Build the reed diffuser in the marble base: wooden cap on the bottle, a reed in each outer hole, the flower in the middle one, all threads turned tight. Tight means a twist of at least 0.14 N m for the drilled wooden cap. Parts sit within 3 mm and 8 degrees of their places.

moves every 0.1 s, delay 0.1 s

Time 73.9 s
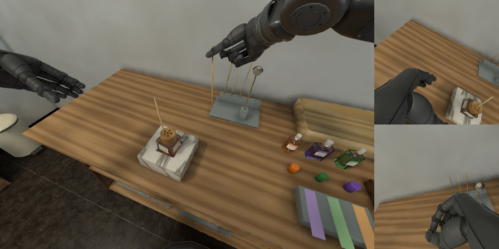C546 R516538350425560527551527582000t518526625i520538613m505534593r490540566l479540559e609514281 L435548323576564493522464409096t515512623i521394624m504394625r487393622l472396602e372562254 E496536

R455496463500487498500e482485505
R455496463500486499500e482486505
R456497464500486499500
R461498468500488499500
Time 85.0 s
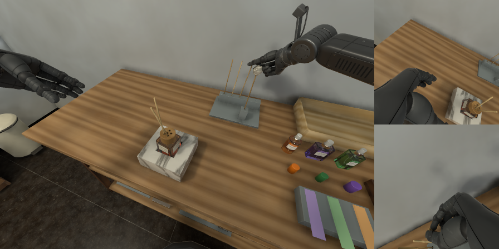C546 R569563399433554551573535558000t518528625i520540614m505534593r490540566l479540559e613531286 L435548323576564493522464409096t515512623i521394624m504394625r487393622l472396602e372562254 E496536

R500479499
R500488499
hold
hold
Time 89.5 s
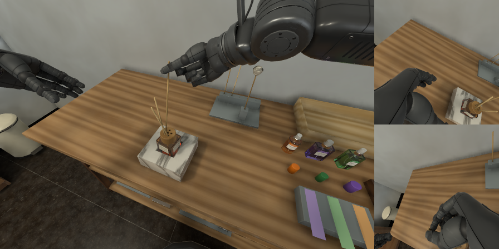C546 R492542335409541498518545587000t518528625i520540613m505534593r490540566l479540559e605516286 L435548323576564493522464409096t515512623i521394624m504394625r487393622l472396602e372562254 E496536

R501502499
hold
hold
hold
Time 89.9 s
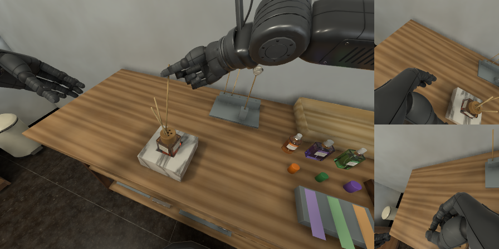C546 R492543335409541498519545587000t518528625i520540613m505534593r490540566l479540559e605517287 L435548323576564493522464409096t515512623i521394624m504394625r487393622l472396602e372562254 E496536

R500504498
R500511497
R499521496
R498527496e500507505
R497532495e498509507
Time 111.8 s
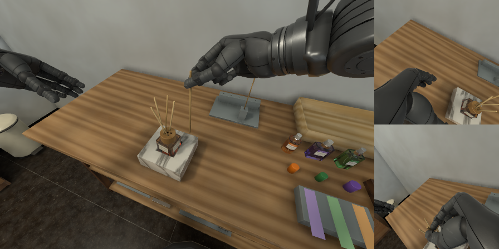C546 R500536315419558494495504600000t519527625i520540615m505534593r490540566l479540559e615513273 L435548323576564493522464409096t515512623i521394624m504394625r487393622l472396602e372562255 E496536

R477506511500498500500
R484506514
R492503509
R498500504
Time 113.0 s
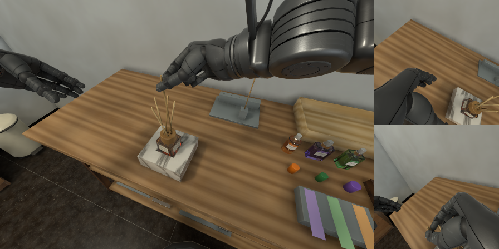C546 R491540320419558492493503600000t519527625i520540615m505534593r490540566l479540559e608511279 L435548323576564493522464409096t515512623i521394624m504394625r487393622l472396602e372562254 E496536

R501503499
R501504500
R501504500
R501503500
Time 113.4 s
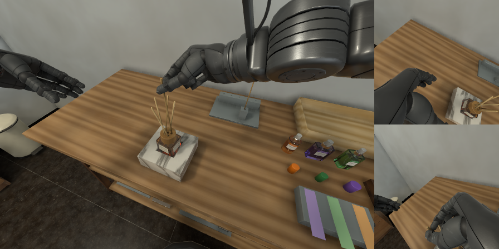C546 R490541320419558492493503600000t519527625i520540615m505534593r490540566l479540559e608512280 L435548323576564493522464409096t515512623i521394624m504394625r487393622l472396602e372562254 E496536

hold
hold
hold
R501504499
R501510500
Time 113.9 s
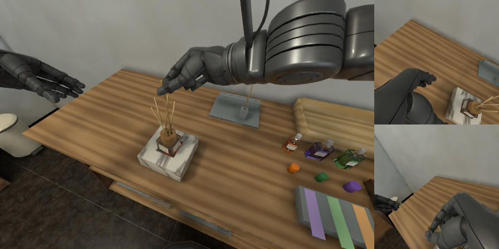C546 R490542320419558492493503600000t519527625i520540615m505534593r490540566l479540559e608512280 L435548323576564493522464409096t515512623i521394624m504394625r487393622l472396602e372562254 E496536

R502521502501500501500e501509506
R503527503
R503533504
R502532504500500501500
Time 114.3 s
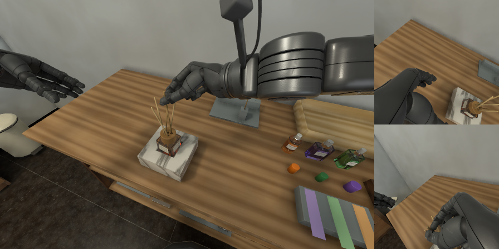C546 R491550321419558493493502600000t519527625i520540615m505534593r490540566l479540559e608515282 L435548323576564493522464409096t515512623i521394624m504394625r487393622l472396602e372562254 E496536

R502526504
R502519502
R501512500t501502499i500500499
Rt502503499
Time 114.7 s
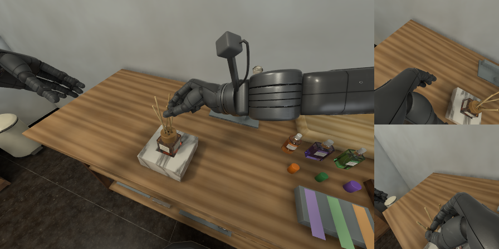C546 R491561323418557493493502600000t519527625i520540615m505534593r490540566l479540559e609523287 L435548323576564493522464409096t515512623i521394624m504394625r487393622l472396602e372562255 E496536

Ri500500498
Rt502503499
Rt501503500i500499498
Rt507485500i500498499
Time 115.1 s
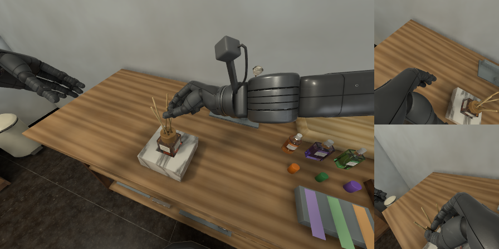C546 R491561323418557493493502600000t521527625i520540613m505534594r490540566l479540559e609523287 L435548323576564493522464409096t515512623i521394624m504394625r487393622l472396602e372562254 E496536

Rt508476498i500498500
Rt506477498i500497501
Rt497491499
Rt494503501i500501503
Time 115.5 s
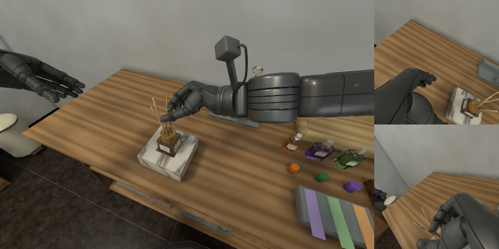C546 R491561323418557493493502600016t527504623i520537613m505534593r490540566l479540559e609523287 L435548323576564493522464409096t515512623i521394624m504394625r487393622l472396602e372562254 E496536

Rt494507501i500504502
Rt497506500i500506502
Rt499504500i501506501
Ri501505500
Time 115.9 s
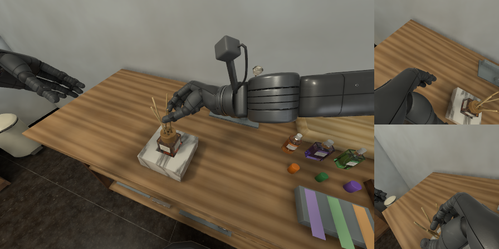C546 R491561323418557493493502600011t521512624i520542616m505534593r490540566l479540559e609523287 L435548323576564493522464409096t515512623i521394624m504394625r487393622l472396602e372562254 E496536

Ri501501498
Ri500497496
Ri499493496
Ri498493498
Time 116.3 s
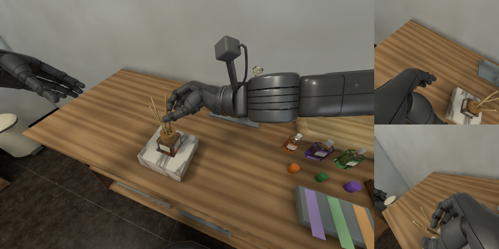C546 R491561323418557493493502600010t521512624i520540612m505534593r490540566l479540559e609523287 L435548323576564493522464409096t515512623i521394624m504394625r487393622l472396602e372562254 E496536

Ri499493498
Ri500493498
R502499499t494509500i502517511m500515520
R508495496t494505500i504547515m501541532e506496492
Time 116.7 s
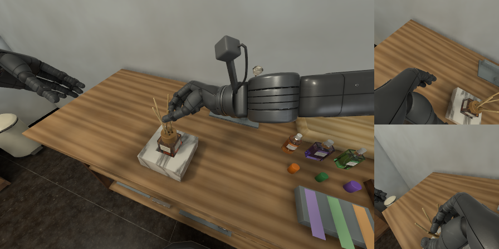C546 R491561323418557493493502600007t520514625i520536613m505536599r490540566l479540559e609523287 L435548323576564493522464409096t515512623i521394624m504394625r487393622l472396602e372562254 E496536

R515489494i505553512e512493484
R524483497500503500500i504543502m501526511e518492477
R532480503500507499500i503528497m500509502e521494473
R539478513500512498500i502515497e520495472
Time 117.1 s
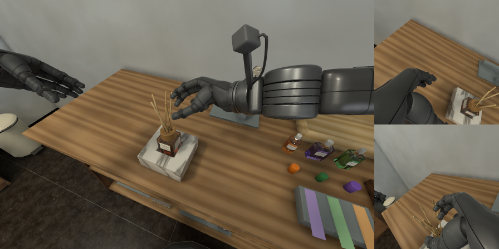C546 R499556322418557496497502600052t515518624i525594624m506575625r490540566l479540559e615521279 L435548323576564493522464409096t515512623i521394624m504394625r487393622l472396602e372562254 E496536

R544476521500515498500i500496501m500501500e519497472
R546475525499517497500i498481503
R546476525499518497500i498479502
R546479526499518497500i499486500
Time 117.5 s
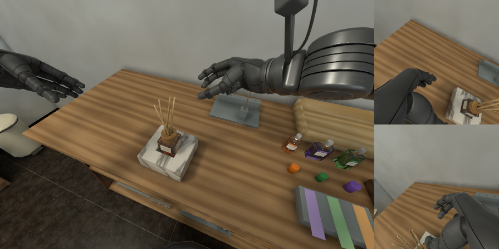C546 R516547332421560513518503598047t515517624i524583626m506576625r490540566l479540559e622520269 L435548323576564493522464409096t515512623i521394624m504394625r487393622l472396602e372562255 E496536

R547482527500519497500
R549487528499519497500i500498500e509510492
R549491528499519497500e508509494
R550497528499519497500e506508495
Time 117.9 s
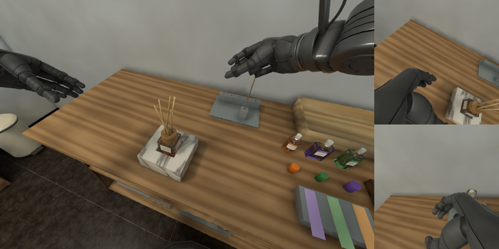C546 R535542344429563530542504591044t515517624i524577625m506576625r490540566l479540559e625523266 L435548323576564493522464409096t515512623i521394624m504394625r487393622l472396602e372562255 E496536

R549500528500519497500e505505495
R548506527500518497500e504506497
R547509528500518497500e503506500
R546511527499517498500e501504501
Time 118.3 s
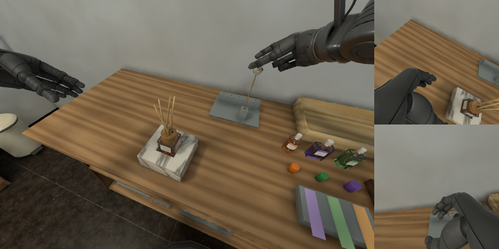C546 R554544356441566546563502578044t515517624i524577625m506576625r490540566l479540559e627526264 L435548323576564493522464409096t515512623i521394624m504394625r487393622l472396602e372562255 E496536

R542511525499516498500
R534508519500513498500
R523505513500509498500
R512502506500505499500
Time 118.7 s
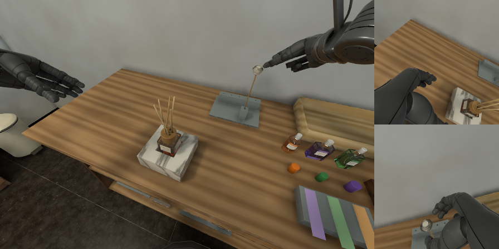C546 R568547364451568555575501566044t515518624i524577625m506576625r490540566l479540559e627527265 L435548323576564493522464409096t515512623i521394624m504394625r487393622l472396602e372562254 E496536

hold
R500499499
hold
hold
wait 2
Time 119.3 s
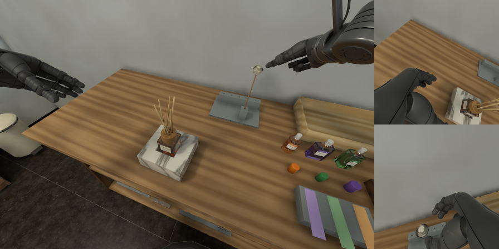C546 R569548365452568556577501564044t515518624i524577625m506576625r490540566l479540559e627527265 L435548323576564493522464409096t515512623i521394624m504394625r487393622l472396602e372562254 E496536

R499499499
hold
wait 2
R496504503
R492510508
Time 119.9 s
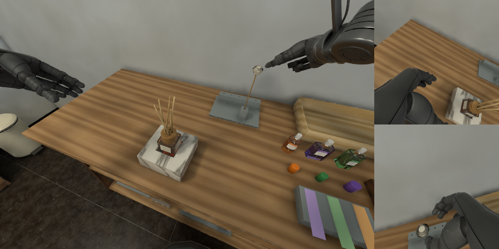C546 R569548365452568556577501564044t515518624i524577625m506576625r490540566l479540559e627527266 L435548323576564493522464409096t515512623i521394624m504394625r487393622l472396602e372562254 E496536

R489518513500500499500
R488520514501500498500
R489519513e490497515
R491515509
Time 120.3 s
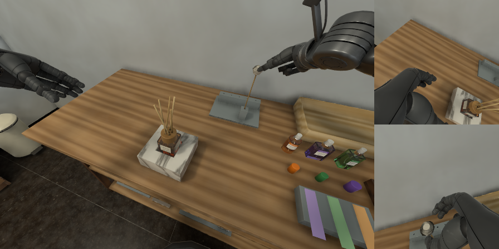C546 R565555370454569556577499564044t515518624i524577625m506576625r490540566l479540559e623526272 L435548323576564493522464409096t515512623i521394624m504394625r487393622l472396602e372562254 E496536

R495507504
R498503501
hold
hold
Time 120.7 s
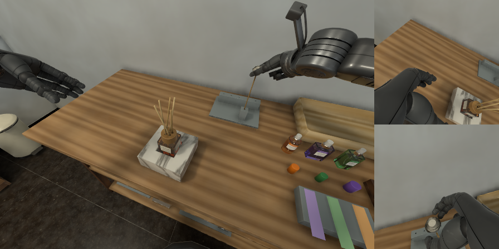C546 R563558372454568556577499564044t515518624i524577625m506576625r490540566l479540559e622526274 L435548323576564493522464409096t515512623i521394624m504394625r487393622l472396602e372562254 E496536

hold
Rt500505500i500495500m500495500
hold
Rt500505500i500495500m500495500
Rt500504500i500495500m500495500
Rt500504500i500495500m500495500
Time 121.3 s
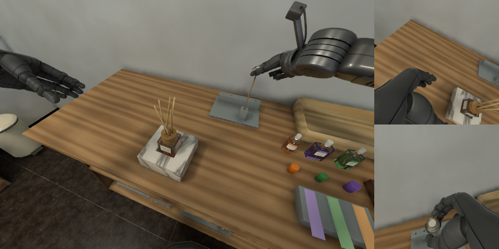C546 R563558372454568556577499564035t515522625i524572625m506571625r490540566l479540559e622526274 L435548323576564493522464409096t515512623i521394624m504394625r487393622l472396602e372562254 E496536

Rt500504500i500495500m500495500
Rt500505500i500495500m500495500
Rt500505500i500495500m500495500
Rt499500500i499500500m500495500
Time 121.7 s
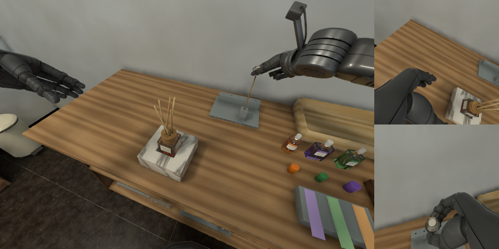C546 R563558372454568556577499564024t515527625i524566626m506564625r490540566l479540559e622526274 L435548323576564493522464409096t515512623i521394624m504394625r487393622l472396602e372562254 E496536

Rt500503500i500498500m500499500
Rt500508498i499497499m500499499r500500498l500500499
Rr500500497l500500497
R500495499t500506498
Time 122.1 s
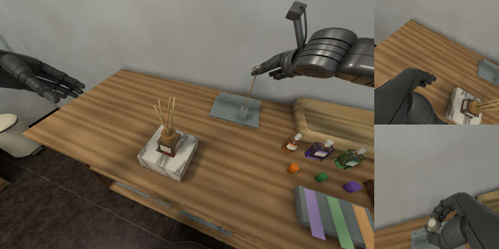C546 R563558372454568556577499564022t515527625i524565626m506564625r490540565l479540559e622526274 L435548323576564493522464409096t515512623i521394624m504394625r487393622l472396602e372562254 E496536

R500487499m500498499r500500497l500500498
R500477499i500496499r500500497l500500498
R500470499t501505499
R499469499r500501498
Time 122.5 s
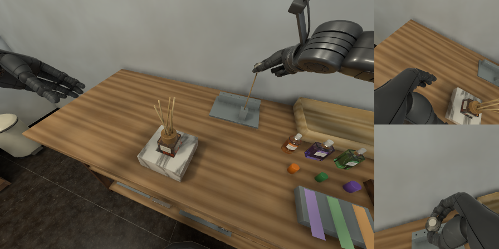C546 R563553372454568556577499564022t515527624i524565626m506564625r490540561l479540555e621524273 L435548323576564493522464409096t515512623i521394624m504394625r487393622l472396602e372562254 E496536

R499473499t501506499l500501499e495488498
R500480499
hold
hold
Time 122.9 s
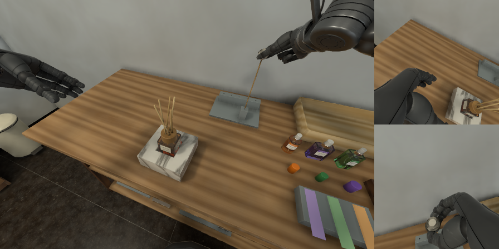C546 R563544372454569556577499564022t515528624i524565626m506564625r490541560l478541554e620521272 L435548323576564493522464409096t515512623i521394624m504394625r487393622l472396602e372562254 E496536

Rm500497499r500501499
hold
R500498499i499496499
R499491498500497500500t501507499l500500499
R498482497500493501500
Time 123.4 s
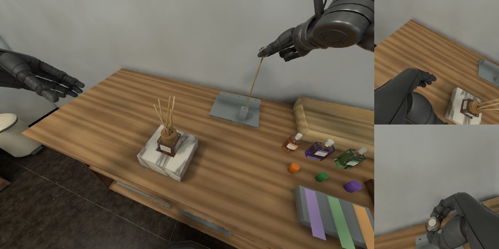C546 R563543372454569556577499564022t515527624i524565625m506563625r490542559l478541554e620521272 L435548323576564493522464409096t515512623i521394624m504394625r487393622l472396602e372562254 E496536

R491473493500487501500r499500499
R484469488500483501500
R473467482501480500500
R466470478501479500500e498492497
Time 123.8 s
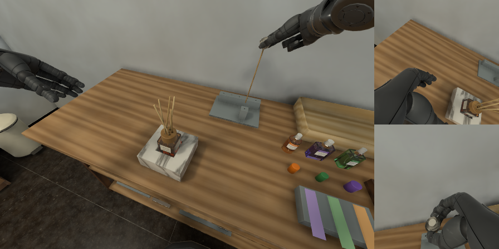C546 R558533369444568547564500577022t516528625i524565626m506563625r490542558l478541553e621520270 L435548323576564493522464409096t515512623i521394624m504394625r487393622l472396602e372562254 E496536

R460471475500478501500e496491499
R460472474500478501500e494490501
R461473475500479501500
R461472475500479501500
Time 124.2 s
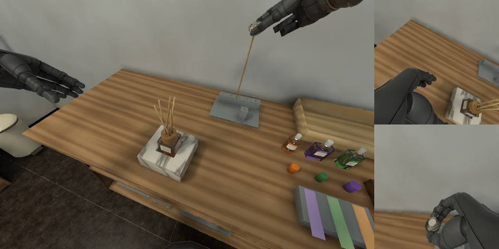C546 R543523359432568529539500592022t516528625i524565626m506563625r490542558l478541553e619517270 L435548323576564493522464409096t515512623i521394624m504394625r487393622l472396602e372562254 E496536

R460472475500478501500
R460473475500478501500
R460473475501478501500
R460472475501478501500e482489513
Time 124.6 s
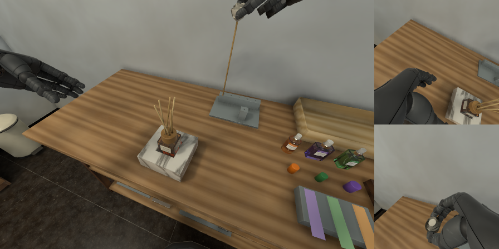C546 R527513349426567509512500599022t516528625i524565626m506563625r490542558l478541553e614514275 L435548323576564493522464409096t515512623i521394624m504394625r487393622l472396602e372562254 E496536

R459472475500478501500
R459471474500479501500
R459474474500479501500
R459476475500479501500
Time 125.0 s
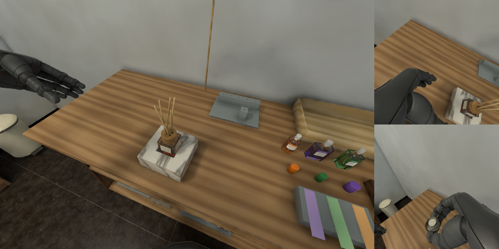C546 R511502339426566488483499599022t516528625i524565626m506563625r490542558l478541553e605510281 L435549323576564493522464409096t515512623i521394624m504394625r487393622l472396602e372562254 E496536

R457481474500478501500
R457487474501479501500e469494518
R464500477501483501500
R474512482500488501500
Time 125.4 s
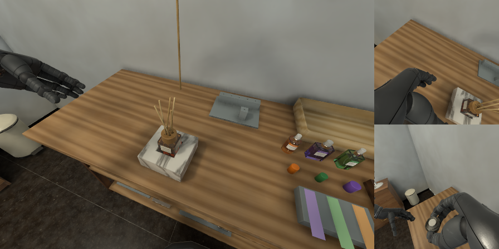C546 R496496330431566469458499591022t516528625i524565626m506563625r490542558l478541553e596508287 L435549323576564493522464409096t515512623i521394624m504394625r487393622l472396602e372562254 E496536

R487526489500493501500
R496535495
R502539500e514515502
R502540499
